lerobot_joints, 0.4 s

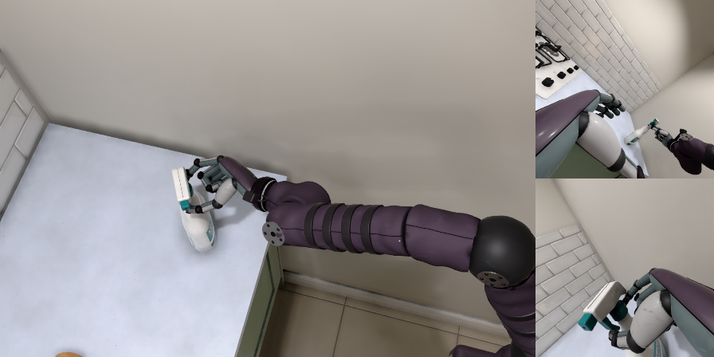R joints -27 25 -37 98 28 -16 39, 764 -319 211, 81 40 -44, 48 -87 8, 26, tips 14 11 140, 15 68 140, 7 38 66, -9 37 58, -23 36 52. L joints 12 -7 -1 140 109 52 -62, 459 71 245, 24 -97 -3, -97 -24 0, 114, tips 15 24 137, 21 -109 141, 4 -109 141, -13 -110 136, -28 -111 118. Torso joints 495. Camera 415 109 1314, 17 -41 -90, -96 -27 -6
{"right_j1.pos": -27.4, "right_j2.pos": 24.7, "right_j3.pos": -36.5, "right_j4.pos": 98.5, "right_j5.pos": 28.2, "right_j6.pos": -16.1, "right_j7.pos": 39.3, "right_grip.pos": 23, "right_thumb_x.pos": 14.5, "right_thumb_y.pos": 11.4, "right_thumb_z.pos": 139.5, "right_index_x.pos": 14.8, "right_index_y.pos": 67.8, "right_index_z.pos": 139.8, "right_middle_x.pos": 6.6, "right_middle_y.pos": 38.0, "right_middle_z.pos": 65.6, "right_ring_x.pos": -9.2, "right_ring_y.pos": 36.9, "right_ring_z.pos": 57.6, "right_little_x.pos": -23.3, "right_little_y.pos": 35.6, "right_little_z.pos": 51.6, "left_j1.pos": 12.1, "left_j2.pos": -6.9, "left_j3.pos": -1.1, "left_j4.pos": 139.5, "left_j5.pos": 108.6, "left_j6.pos": 51.6, "left_j7.pos": -61.5, "left_grip.pos": 100, "left_thumb_x.pos": 15.0, "left_thumb_y.pos": 24.4, "left_thumb_z.pos": 137.4, "left_index_x.pos": 21.1, "left_index_y.pos": -109.3, "left_index_z.pos": 140.6, "left_middle_x.pos": 4.0, "left_middle_y.pos": -109.3, "left_middle_z.pos": 140.5, "left_ring_x.pos": -12.6, "left_ring_y.pos": -110.0, "left_ring_z.pos": 135.9, "left_little_x.pos": -28.0, "left_little_y.pos": -111.1, "left_little_z.pos": 118.1, "t1.pos": 495.1}

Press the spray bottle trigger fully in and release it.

{"right_j1.pos": -33.9, "right_j2.pos": 27.2, "right_j3.pos": -44.6, "right_j4.pos": 100.0, "right_j5.pos": 20.8, "right_j6.pos": -15.6, "right_j7.pos": 51.2, "right_grip.pos": 18, "right_thumb_x.pos": 14.5, "right_thumb_y.pos": 12.4, "right_thumb_z.pos": 139.5, "right_index_x.pos": 14.8, "right_index_y.pos": 66.7, "right_index_z.pos": 139.8, "right_middle_x.pos": 6.7, "right_middle_y.pos": 38.1, "right_middle_z.pos": 65.7, "right_ring_x.pos": -9.2, "right_ring_y.pos": 37.0, "right_ring_z.pos": 57.6, "right_little_x.pos": -23.3, "right_little_y.pos": 35.6, "right_little_z.pos": 51.5, "left_j1.pos": 12.1, "left_j2.pos": -6.9, "left_j3.pos": -1.1, "left_j4.pos": 139.5, "left_j5.pos": 108.5, "left_j6.pos": 51.6, "left_j7.pos": -61.5, "left_grip.pos": 100, "left_thumb_x.pos": 15.0, "left_thumb_y.pos": 24.4, "left_thumb_z.pos": 137.4, "left_index_x.pos": 21.1, "left_index_y.pos": -109.3, "left_index_z.pos": 140.6, "left_middle_x.pos": 4.0, "left_middle_y.pos": -109.3, "left_middle_z.pos": 140.5, "left_ring_x.pos": -12.6, "left_ring_y.pos": -110.0, "left_ring_z.pos": 135.9, "left_little_x.pos": -28.0, "left_little_y.pos": -111.1, "left_little_z.pos": 118.1, "t1.pos": 495.1}
